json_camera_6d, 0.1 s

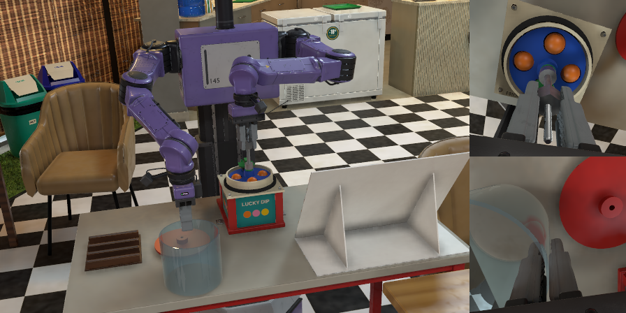R -123 174 1382, 6 93 36, -18 -34 92, 10. L 38 -35 1558, 5 93 36, -96 15 -24, 23. Base. Camera 770, -5 -93 -36
{"right": {"position": [-0.123, 0.174, 1.382], "rotation": [-0.981, 0.119, -0.152, -0.185, -0.341, 0.922], "gripper": 0.010}, "left": {"position": [0.038, -0.035, 1.558], "rotation": [0.273, 0.331, -0.903, -0.960, 0.145, -0.237], "gripper": 0.023}, "base": [0.000, 0.000, 0.000]}

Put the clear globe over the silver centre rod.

{"right": {"position": [-0.123, 0.174, 1.381], "rotation": [-0.981, 0.119, -0.153, -0.185, -0.342, 0.921], "gripper": 0.008}, "left": {"position": [0.039, -0.034, 1.559], "rotation": [-0.006, 0.359, -0.933, -0.999, 0.046, 0.024], "gripper": 0.018}, "base": [0.000, 0.000, 0.000]}
